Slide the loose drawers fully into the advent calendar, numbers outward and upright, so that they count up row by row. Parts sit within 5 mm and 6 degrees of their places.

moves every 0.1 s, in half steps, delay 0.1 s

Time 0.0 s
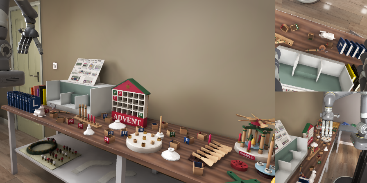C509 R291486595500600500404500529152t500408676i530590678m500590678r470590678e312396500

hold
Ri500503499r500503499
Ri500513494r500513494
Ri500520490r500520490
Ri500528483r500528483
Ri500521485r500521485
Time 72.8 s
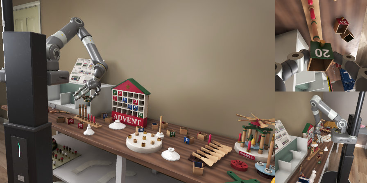C509 R405573593461588526422483440038t500467676i530608670m500528677r470598676e379434603

R552520489499538498500e547516497
R552522489499536498500e547518497
R552524489499536498500t500532487m500458481e546520495
R552526489499536498500e545522493
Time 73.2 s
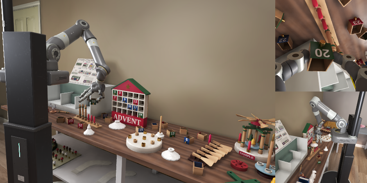C509 R418578591472589536407483468038t500467676i530608670m500528677r470598676e390438602

R551528487499536498500
R552530489499536498500
R553530491499536498500
R555530494497538499500
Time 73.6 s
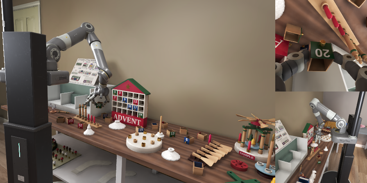C509 R429584589481589541402483491038t500467675i530608670m500528677r470598676e400443600

R556530496498538501500
R558530499499536498500
R564528508499536498500e523524500
R566528516497534499500
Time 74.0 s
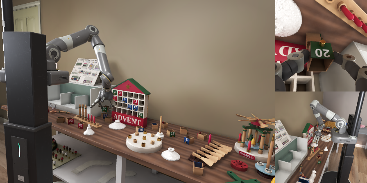C509 R442591588493590543403483519038t500467675i530608670m500528677r470598676e407449599

R563524529497528499500
R557518540500522500500
R543508539500512500500
R525502534499504498500
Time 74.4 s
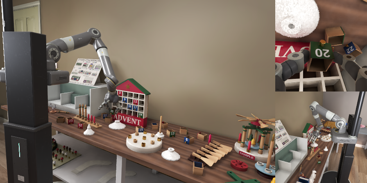C509 R456596596501590543409483538038t500467675i530608670m500528677r470598676e409452599

R511498521
hold
hold
hold
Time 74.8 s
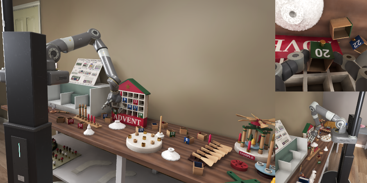C509 R458595599502590543409484539038t500467675i530608670m500528677r470598676e408452600

R500500500
R503500501496494498500
R505500504495488496500
R505500509495490496500
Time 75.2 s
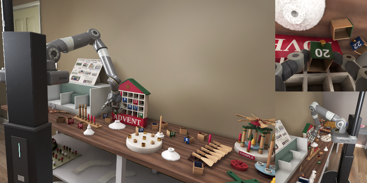C509 R459596600501591541407486534038t500467675i530608670m500528677r470598676e407453601

R505500509
R505498509
R506498510
R506500510
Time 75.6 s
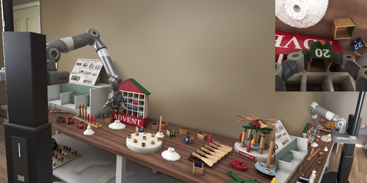C509 R460595602502592540407487533038t500467675i530608670m500528677r470598676e406453602

R506500510
R506500510
R505500509
R505500509
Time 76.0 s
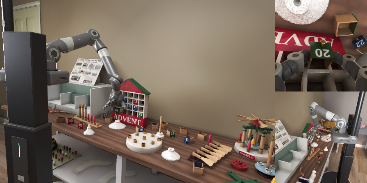C509 R461596604502592540407487533038t500467675i530608670m500528677r470598676e406453602

R505498509
R503498505
hold
hold
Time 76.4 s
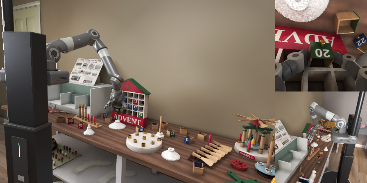C509 R462595605502592540407487533038t500467675i530608670m500528677r470598676e406453602

R500500500t500517495m500477493
Rt500499500m500499500
Rt500498500m500501500
Rt500497500m500502500
Rt500497500m500502500
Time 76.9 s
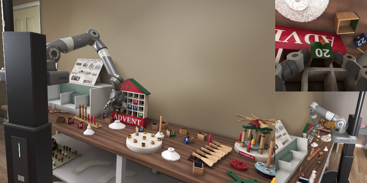C509 R462595605502592540407487533043t500465676i530608670m500531678r470598676e406453602

Rt500495500i500505497m500505500r500508496
Rt500494500i500511492m500505500r500515491
Rt500496500r500514491
Rt500499500i500506495r500512492
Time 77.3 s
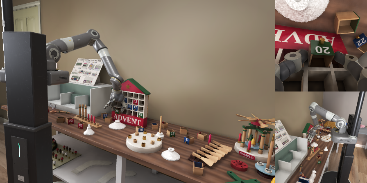C509 R462595605502592540407487533053t500460676i530615665m500536678r470610669e406453602

Ri500505495r500512491
R494500490i500508493r500511491e498504501
R483500473i500511491
R473500460
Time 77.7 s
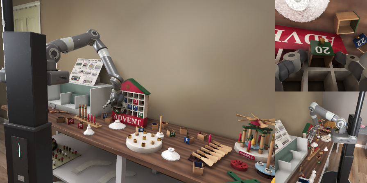C509 R460596602502592540407487533054t500460676i530620661m500537678r470622660e406453602

R469498458503502501500i500504496r500504497
R468498471506502499500
R467498492510500496500r500502498
R469498507511500495500
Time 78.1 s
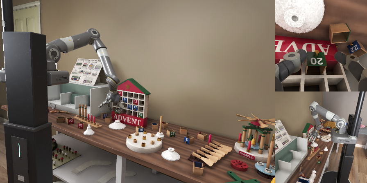C509 R454595596503590543407487534054t500460676i530624657m500537678r470624657e407451600

R474498516512502497500
R490498525511502498500
R509498534e493502507
R520496537
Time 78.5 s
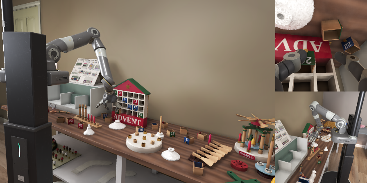C509 R450595601506587550407487534054t500460676i530624657m500537678r470625657e407451600

R522498536
R519498531
R512498519
R506498510
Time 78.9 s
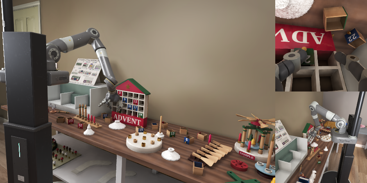C509 R455594608505587550407486533054t500460676i530624657m500537678r470625657e405451601

hold
R503500505
hold
Rt500499501
R496498493t500495501m500504500
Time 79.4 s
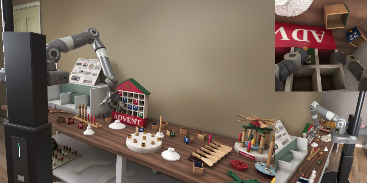C509 R455594608505587549407486534052t500461675i530624657m500537678r470625657e405451601

R484498474500498500500t500494501
R468490452497498502500
R455476438492496502500t500498500
R447458436485492502500e459456502
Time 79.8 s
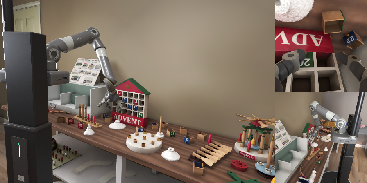C509 R450592601504588548407486534060t500457676i530624657m500540678r470625657e404447599

R446440442478488502500t500501500e430440505
R444426455472486503500e407428501
R442420467470486504500e389426495
R434426484472492503500e381426486
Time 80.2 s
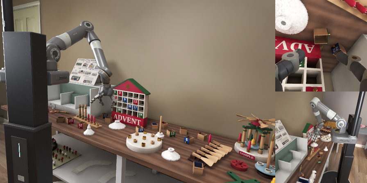C509 R437576588499595530404490526060t500457676i530624657m500540678r470625657e386433599

R422440503475498501500e389418460
R414454520481504500500e400420444
R411466531487510498500e403438449
R407476540492516498500e410450452
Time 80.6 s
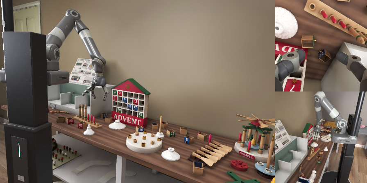C509 R418566591500598517405494530060t500457676i530624657m500540678r470625657e363416589

R406486549493518497500e416462455
R405492551496520498500e420476462
R405496551499522498500e422486468
R404502550501524497500
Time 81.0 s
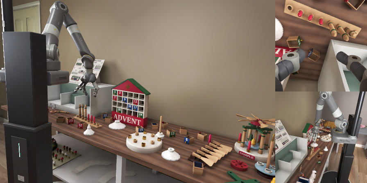C509 R400564600504599514410498543060t500457676i530624657m500540678r470625657e345410580

R401508545501526494500
R398512537503528493500
R398518525503532493500
R402524513505534492500
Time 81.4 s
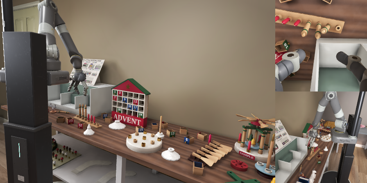C509 R375567610513598513423502563060t500457676i530624657m500540678r470625657e327412575

R413530500505534492500
R422532487505532492500
R431532479505530492500
R439534474503530493500
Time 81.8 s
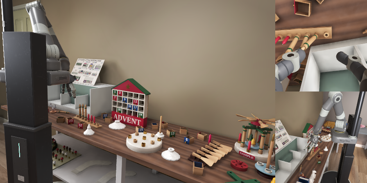C509 R358574608523597512441504580060t500457676i530624657m500540678r470625657e308419570

R445538468502530492500
R447542464501528490500
R446544463501528490500
R447550460501530490500
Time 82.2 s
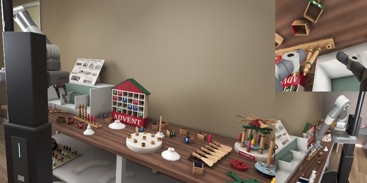C509 R346583600532594507460507592060t500457676i530624657m500540678r470625657e284435559

R450558460501532490500
R461566463500528493500
R473566472500522493500
R492552486501514497500
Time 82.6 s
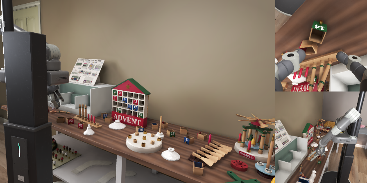C509 R338597592540592500480508598060t500457676i530624657m500540678r470625657e269454548

R503536493
R504518500
hold
hold
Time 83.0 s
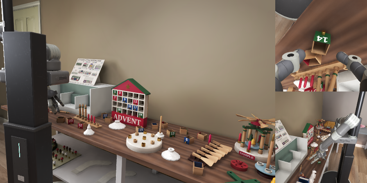C509 R338602591540592500483508598060t500457676i530624657m500540678r470625657e269458552

hold
R509522499497500499500
R516544499t500501500m500499500
R517552501t500504499i500498502m500494499r500498502
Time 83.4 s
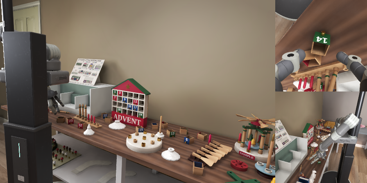C509 R340606591540592498483509598060t500457676i530624657m500540678r470625657e269462556

R516548499t500504500i500501500m500497500r500499500
R513540499t500507499i500498502m500490499r500498502
R509530499t500501500i500500499m500500501r500501499
R504516500i500501499
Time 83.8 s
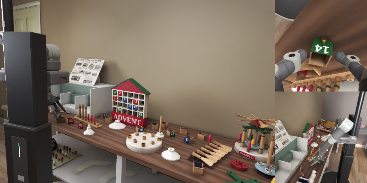C509 R343616591540591498483509598048t500462676i530621660m500533678r470624657e270469564

Ri500505496
R498500501t500499500i500503497m500502500r500503497
Rt500504500i500502498m500495500r500503497
R500500500t500512500m500487500
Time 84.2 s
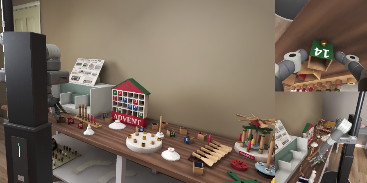C509 R343616591540592498483509598051t500461676i530624658m500536678r470622660e270469565

hold
Rt500512500m500493500
Rt500509497i500497503m500482494r500502498
Rt500520493i500493506m500465485r500498501
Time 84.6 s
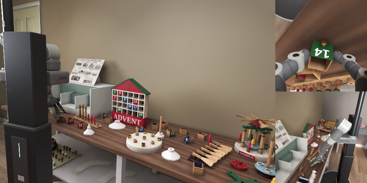C509 R343616591540592499483509598040t500468677i530625657m500531680r470621660e270469565

Rt500528487i500493506m500452475r500495504
Rt500529488i500492506m500454477r500493505
Rt500531487i500492506m500453476r500495504
Rt500530488i500492506r500497502
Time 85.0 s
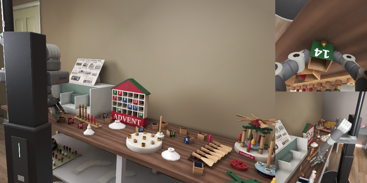C509 R343616591540592499483509598037t500469675i530616664m500529678r470610669e270469565

Ri500492505r500499500
R500496500i500492505m500452476
R500480500i500492505
R503458501i500492504
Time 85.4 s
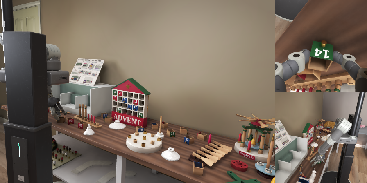C509 R343615591540592499483509598037t500469675i530605671m500529678r470603673e270467564

R508434502500498504500
R518416503498498508500
R533408508497498514500i500495502r500505497
R544408510495496519500e575394534
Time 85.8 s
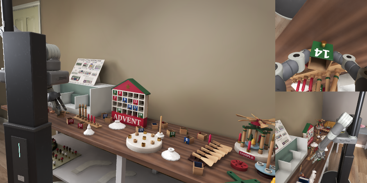C509 R345600592536593499481509598037t500469675i530599674m500529678r470602674e279448566

R556412515494496525500e593400544
R566418516492496529500e606410550
R578426513491492527500e609426551
R586438510493488523500e598448545
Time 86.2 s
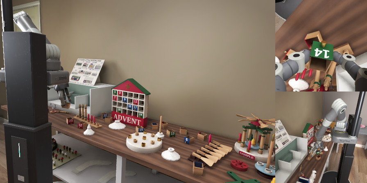C509 R357581595517598495475509596037t500469675i530595676m500529678r470607671e301428576

R593450502493484516500
R597460494496482509500
R599470489498480504500
R600478483499476498500
